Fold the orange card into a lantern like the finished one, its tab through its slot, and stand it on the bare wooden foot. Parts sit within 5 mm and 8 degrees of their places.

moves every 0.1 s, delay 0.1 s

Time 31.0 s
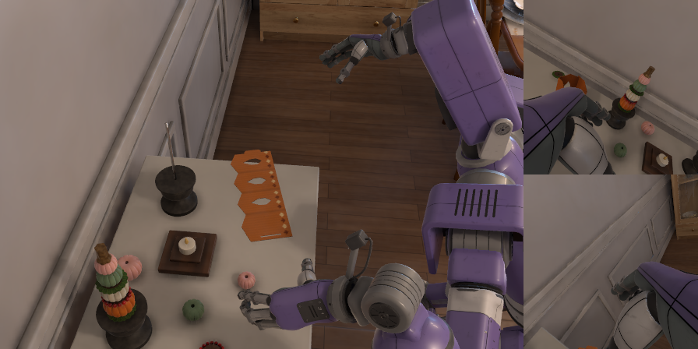C544 R547672529424561477480511597096t515488623i521606624m504606625r487607622e629672569 L509676380473558577588481544096t515512623i521394624m504394625r487393622e578708332

hold
R500498500 L500498500
R501492500e495499500 L501492500e497495501
R501485500e493496499 L501485500e496489502
R500480500e493490498 L500479500e497483502
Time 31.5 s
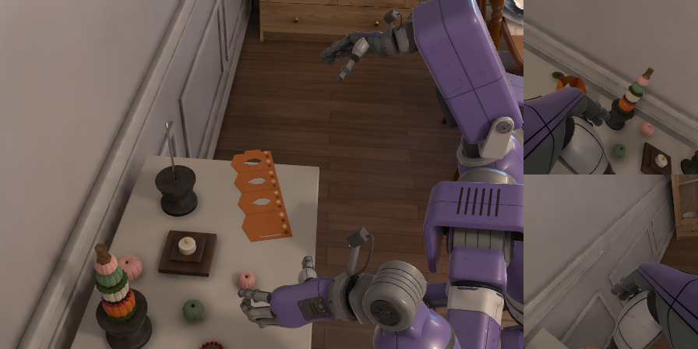C544 R547669529424561477480511597096t515488623i521606624m504606625r487607622e628672569 L509674380473558577588482544096t515512623i521394624m504394625r487393622e577707332

R500474500500500501500e493485498 L500475500e496478501
R500472500e493483497 L500472500500500501500e496475500
R500474499e494482497 L500474500e497476500
R500478500e496483498 L500478500e498479500
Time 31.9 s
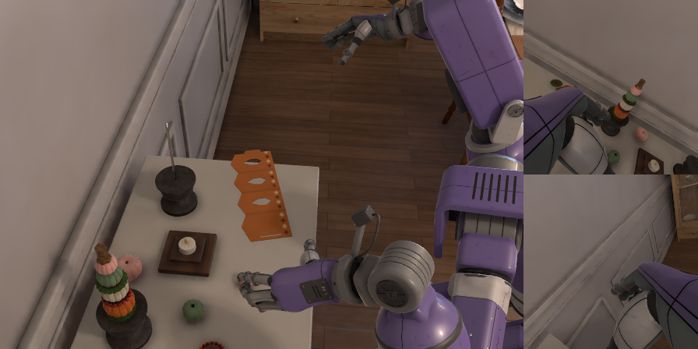C544 R547658529424560477479511597096t515488623i521606624m504606625r487607622e625666569 L509662380473557577588482544096t515512623i521394624m504394625r487393622e575697333

R500480500e498484498 L500481499e499481500
R500482500e499485498 L500482500e499483501
R500481500e500483498 L500480500e499481501
R500478500e499481498 L500477500e499478500
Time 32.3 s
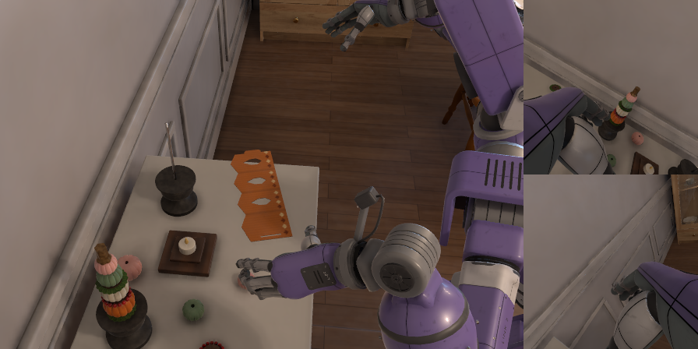C544 R547649529424560477479511597096t515488623i521606624m504606625r487607622e624659568 L509654380473557577588482544096t515512623i521394624m504394625r487393622e575689333

R500479500e499482498 L500479500e499479500
R500481500e500484498 L500482500e499482501
R500483500e501484498 L500483500e499483502
R499488500e503486498 L499487500500500499500e501486503
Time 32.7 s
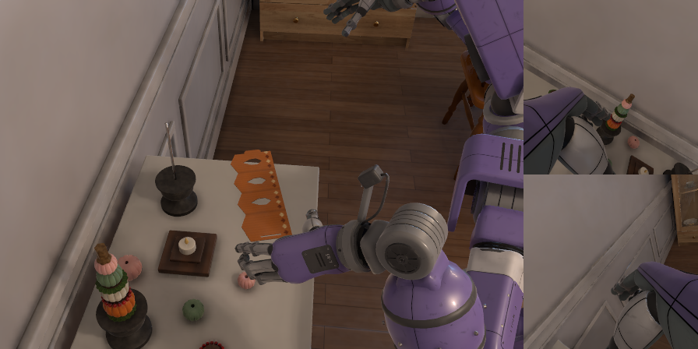C544 R547640529424560477479511597096t515488623i521606624m504606625r487607622e624651567 L509645380473557577588482544096t515512623i521394624m504394625r487393622e574680333

R499495501500500499500e503492499 Le501492503
R499500501 L499500501
hold
hold
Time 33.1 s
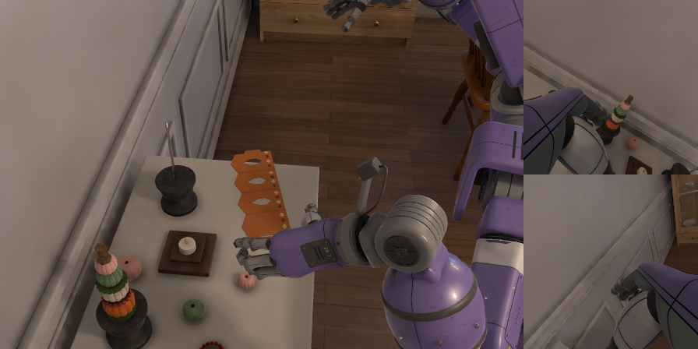C544 R547639530424561477480512597096t515488623i521606624m504606625r487607622e625648566 L509643381474558577588481544096t515512623i521394624m504394625r487393622e575677334

hold
hold
B500499502
B500496506
B500492512
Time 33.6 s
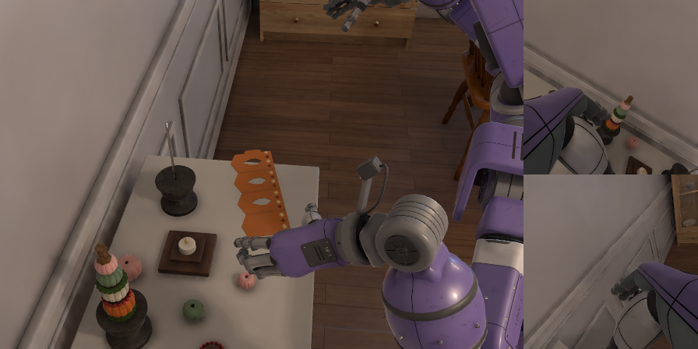C544 R547638529424561477479511597096t515488623i521606624m504606625r487607622e625648566 L509643380473558577588481544096t515512623i521394624m504394625r487393622e575677334

B501488519
B501483526
B501480531
B501477536
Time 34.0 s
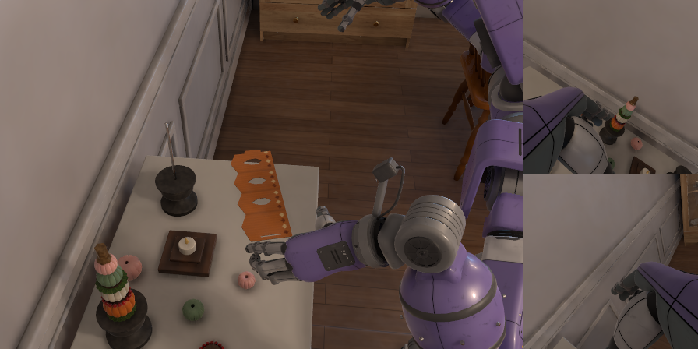C544 R544638529426561473474511596096t515488623i521606624m504606625r487607622e619648570 L514643378469558576585481549096t515512623i521394624m504394625r487393622e582677335

B501473541
L500500500 B502470545
B502468550
B502467552
